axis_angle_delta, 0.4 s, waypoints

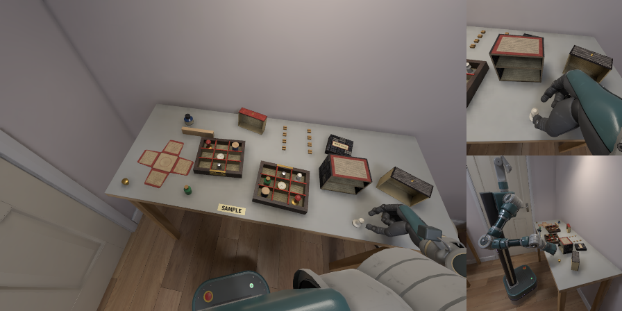R 203 -439 63, 33 37 -87, 75 -66 0, 15, tips 15 26 124, 15 68 125, 6 43 74, -10 40 66, -21 39 60. Base. Camera 118 -19 637, 55 -11 -83, -20 -98 0

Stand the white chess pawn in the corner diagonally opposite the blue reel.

position: 0.9 0.8 -2.6; gripper: 1.4; thumb: 0.0 0.0 0.0; index: 0.0 0.0 0.0; middle: 0.0 0.0 0.0; ring: 0.0 0.0 0.0; little: 0.0 0.0 0.0
